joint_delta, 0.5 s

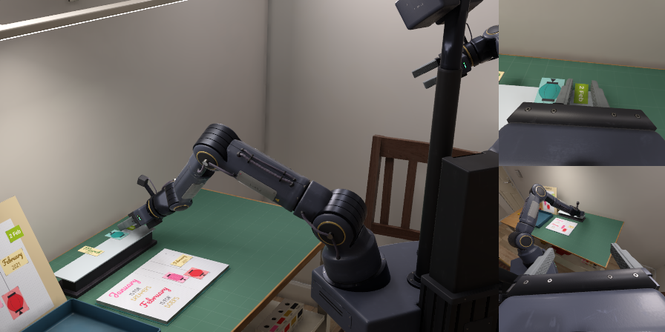R joints -8 -19 -15 95 36 86 103, 326 -201 504, 32 83 -47, 93 -36 0, 110. L joints 40 51 14 78 -136 26 -63, 634 570 61, 64 51 -57, 62 -78 0, 34. Torso joints 510. Base. Camera -1284 1041 984, 85 -38 -35, -40 -91 2

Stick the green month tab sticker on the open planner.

L499501499498503499498480 B500500500
